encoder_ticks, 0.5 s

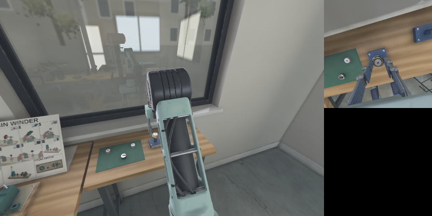R joints 6 31 -8 84 4 66 -8, 558 -111 101, -2 -1 -100, -12 -99 1, 41. Torso joints 228. Base. Camera 3 97 592, 80 -37 -48, -42 -91 0
2116,2395,1955,3008,2092,2801,1959,41,228,0,0,2048

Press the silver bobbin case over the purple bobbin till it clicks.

2038,2349,1963,3036,2084,2818,2068,45,228,0,0,2048
